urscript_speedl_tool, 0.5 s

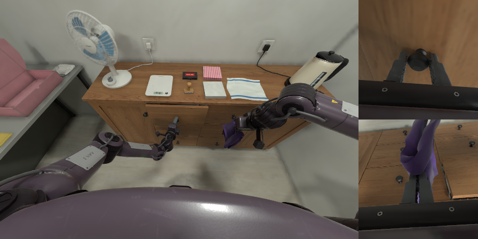R 288 494 298, 1 94 34, -100 0 4, 3. L -21 695 485, 24 19 95, 5 -98 18, 35. Base. Head 3 54. Camera 1355, 0 81 58, 100 0 0

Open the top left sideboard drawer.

speedl(in_tool([-0.001, 0.000, 0.001, 0.00, 0.00, 0.00]), a=5) # right
rq_move(244) # right
speedl(in_tool([-0.023, -0.022, -0.110, 0.00, 0.00, 0.00]), a=5) # left
rq_move(255) # left
set_base([0.000, 0.000, 0.000])
set_head([0.00, 0.00])
